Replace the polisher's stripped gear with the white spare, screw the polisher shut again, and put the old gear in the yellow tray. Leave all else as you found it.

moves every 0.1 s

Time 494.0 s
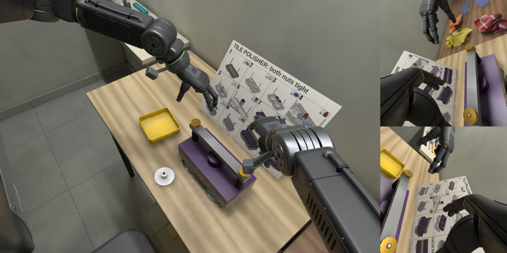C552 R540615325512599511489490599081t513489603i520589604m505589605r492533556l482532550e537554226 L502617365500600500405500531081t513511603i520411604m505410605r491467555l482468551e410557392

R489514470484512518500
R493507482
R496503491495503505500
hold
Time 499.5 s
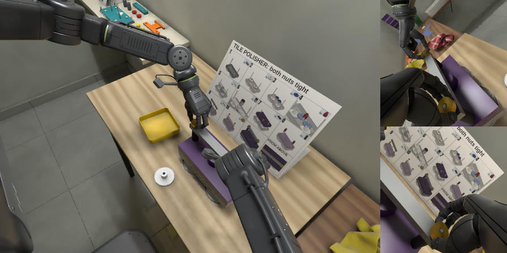C552 R535638322500600499567500574021t512524604i522557605m505557604r492533550l482533545e527574231 L503638365500600500441500581021t514477604i521445605m505443605r492466551l482467546e422567384

Rt501514496i496492498m500494498r500501498 Lt500483495i498507498m500510497r500500498
Rt501512497i497493499m500495499 Lt500488497i498505499m500508498r500500498l500499498
Rt502515495i498491497m500494498l500501499 Lt499491498i499504499m500506498r500499498
R499499499500499500500t503523491i498487496m500490496r500501499 Lt499495499i499502500m500505499
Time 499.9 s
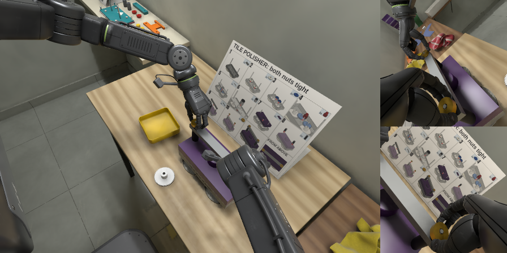C552 R534638322500600500565500576022t512523604i520557605m505557605r492534548l482534543e527574231 L503638365500600500441500581023t513479604i520444605m505442606r492466549l482466544e422567384

R499499499500493500500t504532486i497482494m500485494 L499499500500499500500t499496499i500502499m500504498r500499499
R499499499500488500500t505537481i497479492m500483492 Lt499497500i499501500m500503499r500499500l500500501
R499499500500488500500t506539479i496477491m500481491r499501499 Lt499498500r500500502
Lt499493498i499503499m500505498
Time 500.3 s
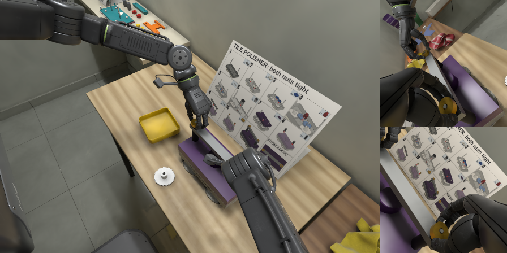C552 R535638322500600500557500582021t513523604i519557605m506557604r492535547l482535543e528572230 L503638365500600500441500580025t513480605i520443606m505442606r492465549l482466545e422567384

Rt505536482i496479492m499483493 Lt499490497i499505499m500507498r500500501
Rt504534484i499481494m499485494r500501500 Lt499493498i500504499m500505498r500499499l501500499
Rt503531486i500483494m499487495 Lt499489498i500506499m500507498r500499498
Rt503528488i500484495m500488495 Lt500483495i499509497m500510496
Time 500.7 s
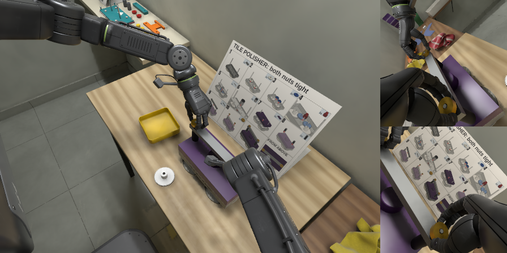C552 R535638322500600500555500583022t513523604i520557605m505557605r491536547l482535543e528572230 L503638365500600500441500580023t513478604i520443605m505442605r492464549l482466544e422567384

R499499499500499500500t502524491i499486496m500490497 Lt500486496i499507498m500509497r500499498l500499499
R499499500500493500500t502522492i498487496m500491497 Lt499490497i499505499m500507498
R498499500500488500500t501521493m500492497 Lt499491498i499504499
R499499500500488500500t501519494i498488497
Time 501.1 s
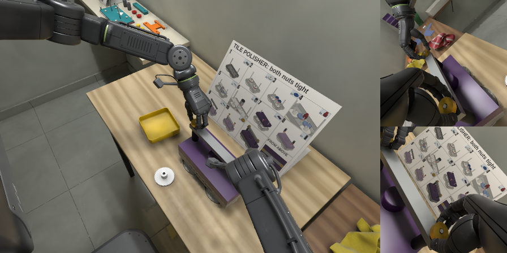C552 R535638322500600500549500587022t513523604i520557605m505557605r491536547l482535543e529571230 L503638365500600500441500580023t513478604i520443605m506442606r492464547l482465543e422567384

Rt501521493i498487496 Lt499492498i499504499
Rt502524491i498486496m500490496
Rt503528489i497484495m500488496 L499499500t499492498i499503499m499506498
Rt504531487i497483494m500487495
Rt504532485i497482493m500486494 Lt499490498i499505499m500507498
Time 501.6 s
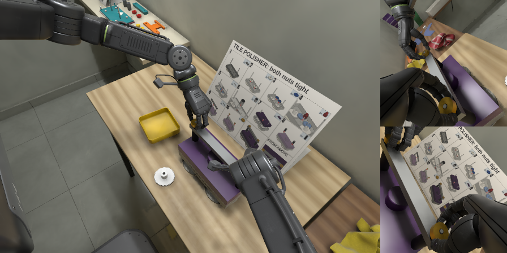C552 R535638322500600500545500589022t513523604i520557605m504557605r491536547l482535543e530570229 L503638365500600500441500580023t513479604i520443605m505442606r492464547l482465543e422567384

R499499499500498500500 Lt500485496i499507498m500509497
R498500499500488500500t504531486 Lt500483495i499508498m500510496
R498499499500479500500i498482494 Lt500485495
R499499500500480500500t503530487 Lt499486496i499507498m500509497
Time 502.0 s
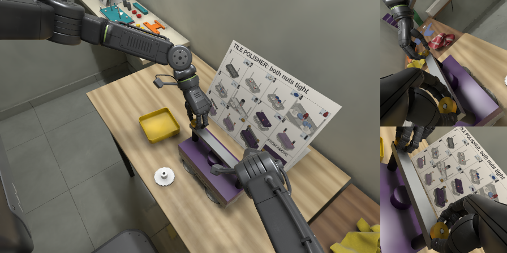C552 R535638322500600500533500595021t513523604i520557605m504557605r491536547l482535543e531568229 L503638365500600500441500580022t513478604i520444605m505442605r492464547l482465543e422567384

Rt503528488i498483494m501487495 Lt499487496
Rt502527489m501488495
Rt502526490i498484495m501489496
Rt502524491i498485495m500489496
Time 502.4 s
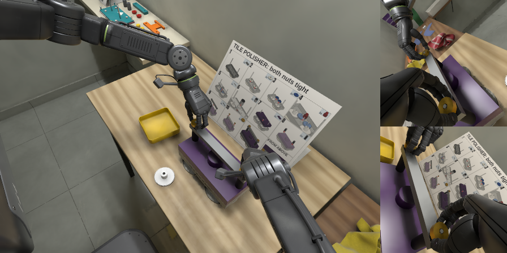C552 R535638322500600500526500597022t513523604i520557605m505557605r491536547l482535543e532566230 L503638365500600500441500580023t513478604i520444605m506442605r492464547l482465543e422567384

Rm500490496
Rt501518494i498489497m500492497 Lt499489498i499505499m499507498
Rt500506498i499496499m500497499 L499498500501500499500t500496499i500502499m500502499
R498499499500498500500t500499500i500501500m500501500 L499498500501497498500t500501500i500499500m500499500
R497500499499483500500e509483509 L499498500501480498500t500501500i500499500e487494507
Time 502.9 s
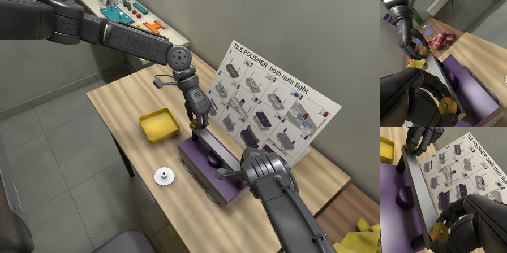C552 R535638322500600500524500597025t512521604i520559605m505558605r491536547l482535543e532566230 L503638365501600501439500579026t514480604i521442605m506441606r492464547l482465543e422567384

R497500499499467500500 L499499500501460498500t500502500i500498500m500498500
R499500499499457500500t501508499i499496499m500496499r500498508l501498507 L498499499500447499500t500502500i500498500m500498500e473498507
R502498499500454499500t502519495i499491498m500490497r500498506l501498505 L498498498499443498500t500504500i500496500m500496500r500501501l500501501
R503498499501452499500t503531488i498485496m500484494r500499503l500500502 L499498497498441497500t499504500i499496500m500496499l500502502
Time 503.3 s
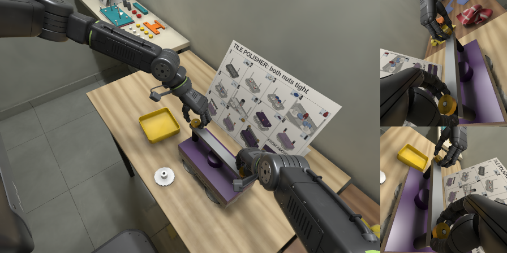C552 R534639322501600498480502598022t515524604i520557605m505559605r492534553l482533548e536557236 L502638365499600502407498537032t514482604i521438605m506437606r492464548l482465544e414566387

R502498500502450500500t502533485i498483495m500481493r500500498l500500498 L500497497499439496500i498496500r500502503l500501502
R500497500502458502500t500529487i498485495m500483493 L501497499499449496500i499498500m500499500r500502504l500501505
R500497501502473502500t498524490i498488496m500486495r500500498l500501498 L502497501500466497500i499500500m500501500r500501505
Rt496518494i498492498m500490497r500500498l500501498 Li500501500
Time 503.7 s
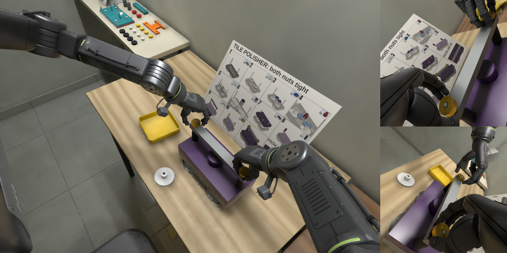C552 R534639322500600499442501582020t516524604i520556605m505559605r492534550l482534545e535560240 L503638365501600501401501488036t513485604i519436605m506436605r492466553l482467548e409575382

Rt495512496i499495499m500492498 L500499500r500499503
Rt495509497i499497499m500494498r500501498l500501498 Lr500500502l501500501
Rt495506498i500498500m500495499
Rt496504499i499500500m501497499 Lt500499500i500501500m500501500
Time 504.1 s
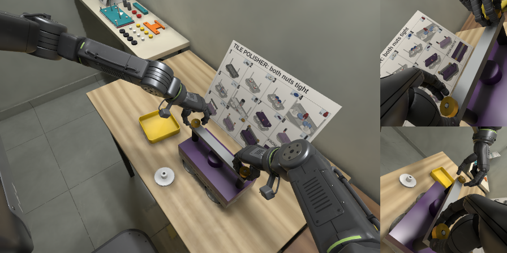C552 R534638322500600500440500580023t513522605i520556605m505559606r492535548l482535543e534561241 L503637365502600501401502485036t513485604i520436605m506436605r492466555l482467550e408576381

Rt497504499i500501500r500500501l501500501 L499501499t500495500i500505500m500505500
Rt498504499r500500502l501499502 L500502498499501501500
Rt498504499m500498499r500499503l501499503 Lt500496500i500505500m500505500
Rt498506499i500499500m500497499 L500501499499500501500t500496500i500505500m500505500
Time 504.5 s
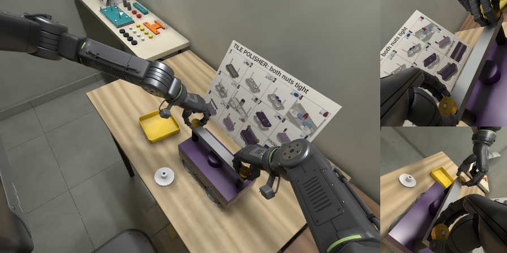C552 R534638322500600500441500580025t513521605i520558605m506559606r492535550l482534545e535561241 L503638364501600500401501485027t513480604i520441605m506441605r492466555l482467550e409576381

R499499499t498511497i500497499m499495498r499500500l500500501 Lt500496500m499500500
Rt499515496i499495499m499493498r500501498l500501499 Lt501488497i500506499m500506498
Rt499514496l500500498 L498500499500492501500t503468486i498515494m499515493r500500498l500500498
Rt499514496r500501498l500500498 L498500499500481500500t506458476i497522491m499522489
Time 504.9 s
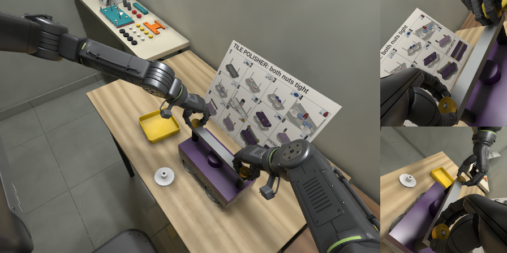C552 R534638322500600500441500580023t513522604i520556605m505559605r492535549l482534545e534561241 L503638364500600500402500481022t513477604i520443605m505442605r492466554l482467549e409577381

Rt498513496r500501498l500500498 L499500500500471500500t504465483i498518493m499518492r500500497
Rt498512497 L499499500500466500500t504464482i498521492m500521491l500500498
Rt498511497i500497499l500501499 L499499501500472500500t502467484i498519493m502519492r500500498
Rt498508498i500498499m501495498r500500499 L499499501501482500500t501470486i497517494m502518493r500500498l501500498
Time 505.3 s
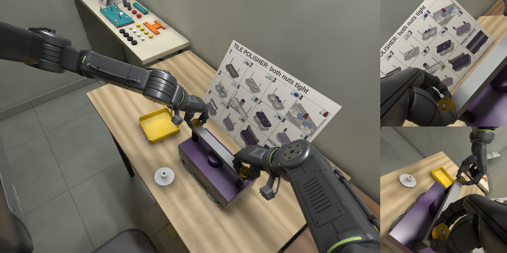C552 R534638322500600500441500580023t513523604i520557605m505559606r492536548l482535543e534561241 L503638364500600499413500451020t515476604i520445605m503443605r492466552l482467547e410582376

Rt498507499i500499500 Lt500471487i497515495m502517493r500500498l501499498
Rt498507498r500500501l500500501 Lt499475490i498513496m501514495r500500498
Rt498509498i500497500m500494498 Lt499478492i498512497m501513496r500500498l500500498
Rt498508498i500498500m500495499 Lm501514495r499500498l500500498
Rt498506499 Lt499480493i497511497m500513495
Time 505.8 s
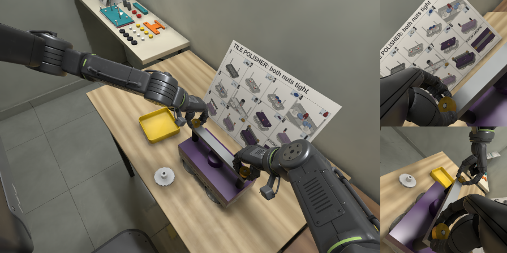C552 R534638322500600500441500580023t513522605i521557605m506559606r492536548l481535544e534561241 L503638364500600501415500447021t514477604i521444605m505442605r492466548l482466544e411584374

R499498501501499498500t499503499i500499499m500498499 L498499500499500500500t499491497i498505498m500506498r500499500l500499500
R500497501503500497500t500499500i500501500m500500499 L498498500t500499500i500499500m499500500r501500501l500500501
R500497501503511496500m500501500 L498498501499500501500t500501500m500499500
R501497500502528497500t500499500i500502500m500502500 Lt500501500i500499500m500498500
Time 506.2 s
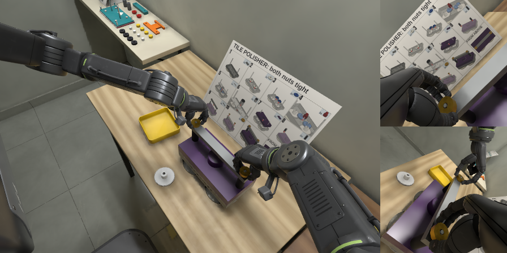C552 R535638322503600502445500583027t513521605i521559606m506560605r492536548l481535544e535560239 L503638364499600500415499447025t515479604i522442606m504440606r492466549l482466544e411584375

R500498500502541499500t500498500i499502500m500503500 L499498500500506500500t500501500i500498500m500498500
R498498499502546501500t500496500i499504500m500504500 L499498500500520500500t500503500i500497500m500496500
R495498500504545502500t499495500i499504500r500498502l500500501e499504483 L499499499499534500500t499507500i499494500m500495500r499500502l500500501
R495498500504546502500m500501500r500499503l501498504 L499500500499547500500t498506500m501497500
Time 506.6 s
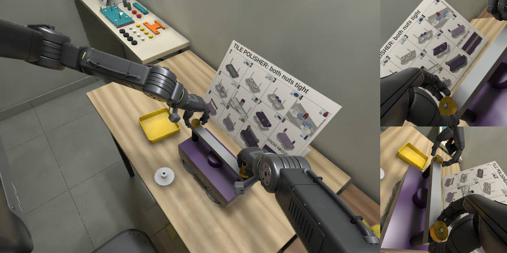C552 R535638322504600501489500599035t513517605i520564606m506564605r492535549l481535544e537556235 L503638364498600500406498467034t514483604i521437606m504436606r492466550l482466545e410581377

R496498501504551502500r500500503l500499503 L499500499499558500500i499498500m501500500r499499504l500501504
R501498501504557501500i500499500r500499504 L499498499499565499500t499501500r500500503
R503497500504561500500i500499500r500499504l500500501 L499497502498567499500r500500504l500500503
R504498500504562499500l500500501 L500496504498567498500r500500502l500500501
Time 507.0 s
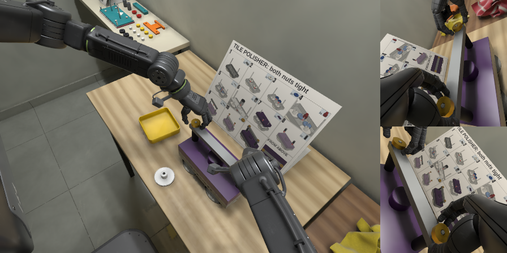C552 R534638322502600501546498589036t512515605i520564606m506564605r492534554l482534547e530569229 L502639364496600501406496534038t513486604i520436606m505434606r492466554l482467549e412570385

R502498499503563499500m499500500l500500501e476536518 L501496503498569498500r500500502l500500502
R501499499503562500500r500500501l500500501 L501496499497573497500i499500500m501503499
R499498498502548500500l501499502 L500496496496576497500m501504499
R498499497501530499500l501499502 L499496494496575498500m502503499e565497474
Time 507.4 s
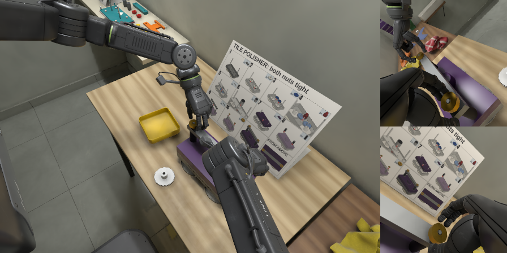C552 R535638323503600503588496547036t512515605i520564606m505564605r492534555l482533549e523580234 L503639365498600501457498590036t513486604i520436606m505437605r492466556l482467550e424568383

R498499497500514499500 L500495495497557498500m501501499e555493478
Lm500499500
R500500499 L501497498499515500500
hold
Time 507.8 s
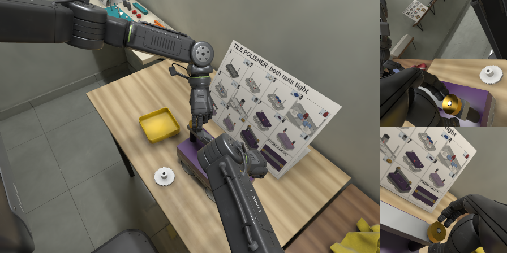C552 R535638322504600503592496540036t512515605i520564606m505564605r492534556l482533550e521582237 L503638364500600499495501600037t513486604i519436606m505437605r492466556l482467550e437566378

L498499500
hold
hold
hold
hold
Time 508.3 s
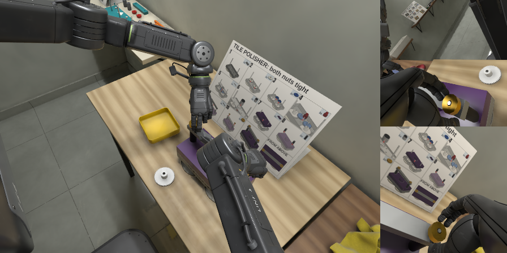C552 R535638322504600502592496540036t512515605i520564606m505564605r492534556l482533550e521582237 L503638364499600499495501600037t513486604i519436606m505436605r492466556l482467550e438566378

R500500501499500502500t500506500i500494500m500495500 L497500499501500500500t500495500i501505500m500505500
R499501502498500504500e503496508 L494501498501501499500
Ri500494500m500495500 L494501498501500499500t500495500i500506500m500505500
R499500501498496502500t501505499i500497499m500498499 L495500499501496499500t500496500m500504500
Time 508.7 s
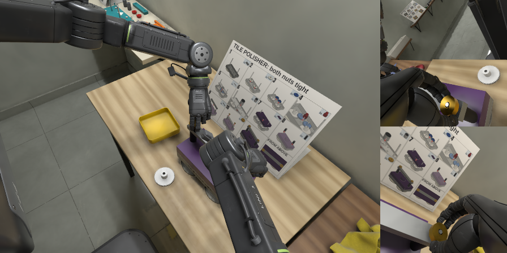C552 R535638323501600501592499540026t512520605i520559606m505559605r492534556l482533550e522581238 L502638364500600500496500600027t513481604i520441606m505442605r492466556l482467550e436566378

R500500500499478501500t502517495i499491498m500493497r500500498l500500499 L497500499501478500500t500495499i499504499m500502499r500500499e480498512
R500500500499456500500t502519494i499491497m500493497l501500498 L498500500500457500500t502479493i499511496m500509496r500500498l500500498
R500499499500440500500t502518494i499491497m500493497r500500497 L498500500500440500500t504465484i498519493m499516492r500500497l501500498
R499499499500432500500t502521493i498490497m500493498l501500498e526460481 L499499500500432499500t506464482i498520493m499518492
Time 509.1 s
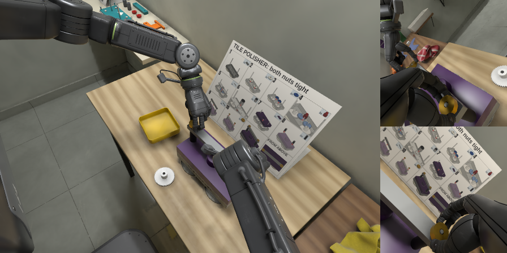C552 R535638323500600499565501576022t513522604i520557605m505557604r492534553l483533548e526576233 L502638364499600502453498588021t510477603i521443605m504444604r492466553l482467549e427566383

R499499499500433501500t502523492i498489497m500491497r500500498l500500498 L499499500499433499500t507464482i497521492m500519492r500500498l501500498
R499499499501437501500t503527489i498486496m500488496r500500498l500500498 L498498499499437498500t508467485i496520493m501516494r500500498e471484515
R500499499501442501500t504530487i498484495m500486495r500500498l500500498 L498498497498442497500t507474490i496516495m500512496r500500498l500500498
R501498499502447501500t505528488i498485495r500500498l500500498 L498498496498446497500t506482494i496512497m499508498r500500498l500500498
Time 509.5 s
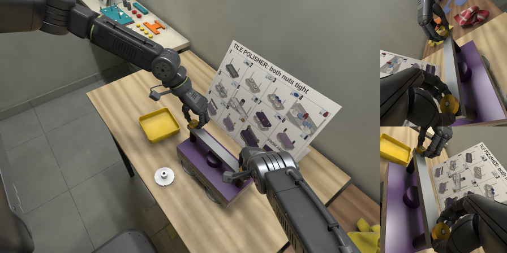C552 R534639323500600498501502600021t510524604i520557605m504558604r492534551l483533546e534562233 L502638365498600502408497539020t511477604i522443605m505445604r492466551l482467546e416562388

R502498500501450500500t506524490i498487496m500487495r500500498 L498498496498448497500t505488497i497509498m499504499r500500498
R501498500501447500500t505521492i499489497m501489496r500500498l500501498 L499499497499445498500t505492498i497507499m500502500r500500498l500500498
R500498500501439501500t503519493i499490497m501491497r500501498 L500499497501438498500t505495499i498506499m500502499r500500498
R499499500502432502500t500518494m501493498 L501499498501432498500t505497500i498505499m501501500r500499498l500499499e503543471
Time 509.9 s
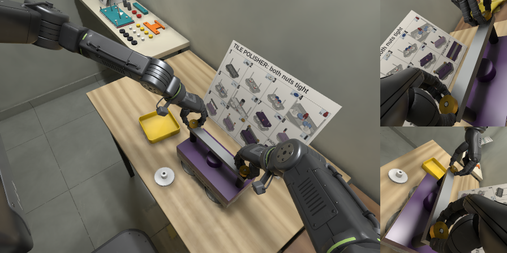C552 R535638323502600497445503584022t514523604i521558605m505557604r492534548l482534544e535560240 L501638364498600499402498481023t512478604i520442606m504444605r492466549l482467544e411571385

R498499500502428503500t499516495m500494498l500501499 L501499499502427498500t504498500r500499499
R497498499502438503500t499515496i498490498r499501499 L501498499502438498500t505493498i499508498m501503499r499498500l500499500
R497498499501459502500 L500498499502458498500t504486496i499509498m500505498
Ri498491498l500501500 Lt502482495i499509498m500507498r500499499l500499499
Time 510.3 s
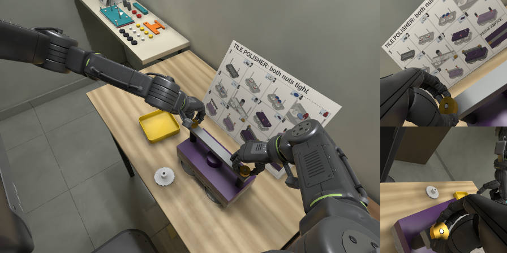C552 R535638323500600501407500538023t513523604i520558605m505558604r491535547l482535543e531564254 L502638364500600499430500428023t514480604i520444605m505444605r491465549l482466544e414582376

Rm500494498r500501499 Lt503477493i498511497m500509497r500499499
R498499499t500515496 Lt503476492
Rt500510497i499495498m500497499 Lt502479493m500508497
Ri499495499 Lt502483495i499509498m500506498r500500499
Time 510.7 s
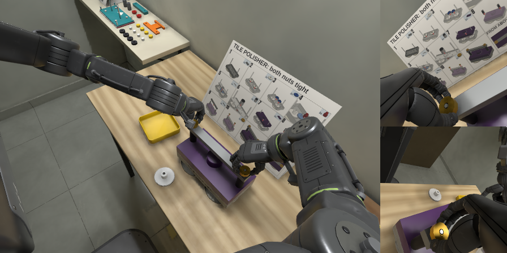C552 R535638323500600500406500534023t513522604i520558605m505558604r492536547l482535543e530564256 L501638364500600500434500425022t514479604i520444605m505444605r492464547l482465543e415583374

Lt501487496i499507498m500505498
R498499499500500499500t500506499i500497500m500498500 L499498499499500501500t501493499i500503499m500502499
R498498498502499497500t500500501i500499500m500499500 L499498498497499503500t500499500i499500500m500501500r500500501
R498497498503511496500t500499500i500501500m500501500e507495483 L499497498497511504500t500501500i500499500m500499500e501491508
R498498498503532497500t500499500i500502500m500502500 L499498498497532503500t500501500i500499500m500499500
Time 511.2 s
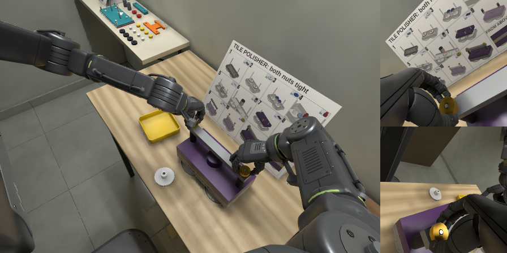C552 R535638323503600501406502535026t513520605i520558605m504558605r492536547l482535543e531563255 L501638364498600498433497426025t514480605i520442606m505443605r492464548l482465543e415583375

R499498498503553499500t500499500i500503500m500503500 L499498498497553501500t500502500i500498500m500498500
R499499498503566501500t500498500i500503500m500503500e512491449 L498499498497565499500t500502500i500498500m500498500e485464531
R499498498504567502500t500497500i500503500 L498499499497566498500t500505500i500495500m500495500r500501502l500501502
R498497499505561502500t500496500r500499501l500499501 L498498500497560497500t499503500m501495499r500501504l501502503
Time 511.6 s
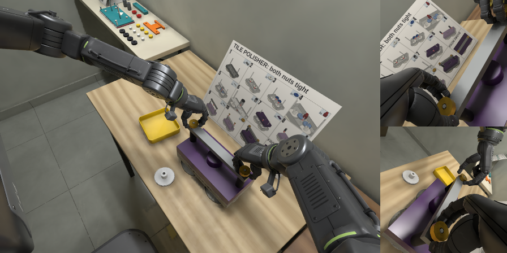C552 R535638323506600500444504583031t513518605i520562605m505561605r492536547l482535543e535560240 L501638363494600498402494479031t514483605i520439606m505439606r492464548l482465544e412573383

R496497500505554503500e504492477 L498498502497553497500m501496499l500502504
R495498500505551503500e495512477 L499498503497551497500m500499500r500500503l500501503
R495498501505553503500r500500501l500500501e485532475 L500498503497552498500r500500503
R497498501505558501500m500501500r500499503l501498502e477544479 L501497502497556497500r500500502l500500501
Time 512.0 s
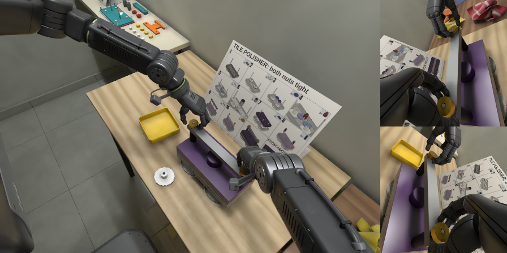C552 R534638323503600500498500600035t513515605i520563605m505562605r492535548l481534544e534561232 L501638364495600498407495536036t513485605i520436606m505436605r492465553l482467548e415564388

R501497501505564500500l501498502 L501497500497562497500r500500502l501500501
R503497500505570499500l501499502 L501497498495568497500l501500501
R504497500505574500500r500500502e471544516 L501497497495571497500r500501501l500500501
R503498499504572500500l500500501e473537528 L500497497494569497500l500500501
